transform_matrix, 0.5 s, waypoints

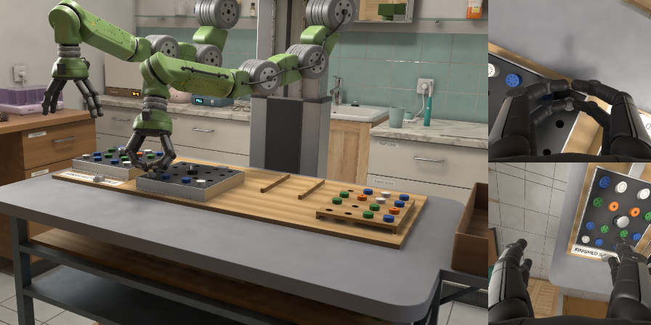R 580 -366 171, 0 0 -100, -26 97 0, 126, tips 18 -74 147, 18 74 147, -18 74 147, -18 -74 147. L 653 -43 63, 34 13 -93, 39 -92 1, 3, tips 18 9 130, 18 -9 131, -18 -12 134, -18 13 134. Base. Camera 1613 718 390, -86 -45 -24, -47 88 3
right matrix: -0.966 -0.258 -0.002 0.580 -0.258 0.966 0.001 -0.366 0.002 0.001 -1.000 0.171; gripper: 0.126; thumb: 0.018 -0.074 0.147; index: 0.018 0.074 0.147; middle: -0.018 0.074 0.147; ring: -0.018 -0.074 0.147
left matrix: 0.854 0.393 0.342 0.653 0.370 -0.919 0.133 -0.043 0.367 0.013 -0.930 0.063; gripper: 0.003; thumb: 0.018 0.009 0.130; index: 0.018 -0.009 0.131; middle: -0.018 -0.012 0.134; ring: -0.018 0.013 0.134
base: 0.000 0.000 0.000

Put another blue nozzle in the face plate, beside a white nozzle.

right matrix: -0.966 -0.258 -0.002 0.581 -0.258 0.966 0.000 -0.365 0.002 0.001 -1.000 0.171
left matrix: 0.831 0.441 0.339 0.624 0.410 -0.898 0.161 0.021 0.375 0.005 -0.927 0.106; gripper: 0.028; thumb: 0.018 0.022 0.130; index: 0.018 -0.022 0.131; middle: -0.018 -0.023 0.131; ring: -0.018 0.023 0.131
